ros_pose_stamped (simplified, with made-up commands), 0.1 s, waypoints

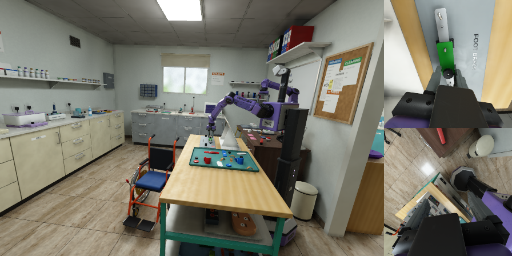R 361 -200 461, 0 0 -100, -94 -35 0, 94. L 553 374 60, 0 -1 -100, 83 56 0, 33. Base. Camera -731 1505 523, 81 -55 -22, -55 -83 5
right_pose: {position: {x: 0.3607, y: -0.2002, z: 0.4614}, orientation: {x: -0.820, y: 0.572, z: 0.000, w: 0.001}}
right_gripper: {position: 0.0940}
left_pose: {position: {x: 0.5533, y: 0.3742, z: 0.0600}, orientation: {x: 0.471, y: 0.882, z: -0.003, w: 0.002}}
left_gripper: {position: 0.0333}
base: {forward: 0.0000, left: 0.0000, turn_left: 0.000}

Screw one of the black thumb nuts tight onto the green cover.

right_pose: {position: {x: 0.3605, y: -0.2013, z: 0.4618}, orientation: {x: -0.820, y: 0.572, z: 0.000, w: 0.001}}
left_pose: {position: {x: 0.5534, y: 0.3742, z: 0.0600}, orientation: {x: 0.504, y: 0.864, z: -0.003, w: 0.002}}
base: {forward: -0.0006, left: 0.0000, turn_left: 0.000}
